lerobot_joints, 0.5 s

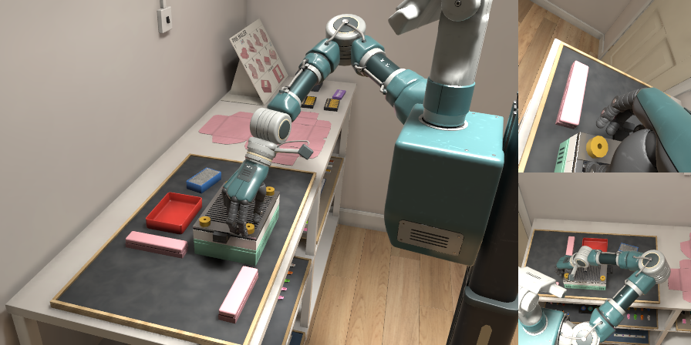R joints 114 37 -124 123 98 -28 -1, 405 25 116, -1 -1 -100, 18 98 -2, 41, tips 15 19 125, 24 75 125, 6 74 125, -10 40 65, -22 40 58. Torso joints 646. Base. Camera 21 855 743, 35 -81 -48, -91 -41 2
{"j1.pos": 113.7, "j2.pos": 36.8, "j3.pos": -123.6, "j4.pos": 122.5, "j5.pos": 97.8, "j6.pos": -28.4, "j7.pos": -1.5, "grip.pos": 43, "thumb_x.pos": 14.9, "thumb_y.pos": 18.7, "thumb_z.pos": 124.5, "index_x.pos": 24.2, "index_y.pos": 74.6, "index_z.pos": 125.2, "middle_x.pos": 5.9, "middle_y.pos": 74.5, "middle_z.pos": 125.3, "ring_x.pos": -9.9, "ring_y.pos": 40.3, "ring_z.pos": 64.8, "little_x.pos": -21.9, "little_y.pos": 39.8, "little_z.pos": 57.6, "t1.pos": 646.2, "forward.pos": 0.0, "left.pos": 0.0, "turn_left.pos": 0.0}

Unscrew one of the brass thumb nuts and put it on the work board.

{"j1.pos": 101.2, "j2.pos": 39.1, "j3.pos": -108.7, "j4.pos": 132.6, "j5.pos": 55.1, "j6.pos": -54.9, "j7.pos": 64.0, "grip.pos": 42, "thumb_x.pos": 14.9, "thumb_y.pos": 19.7, "thumb_z.pos": 124.5, "index_x.pos": 24.2, "index_y.pos": 74.7, "index_z.pos": 125.1, "middle_x.pos": 5.9, "middle_y.pos": 74.5, "middle_z.pos": 125.2, "ring_x.pos": -9.9, "ring_y.pos": 40.0, "ring_z.pos": 65.2, "little_x.pos": -20.9, "little_y.pos": 38.8, "little_z.pos": 59.8, "t1.pos": 645.6, "forward.pos": 0.0, "left.pos": 0.1, "turn_left.pos": 0.0}
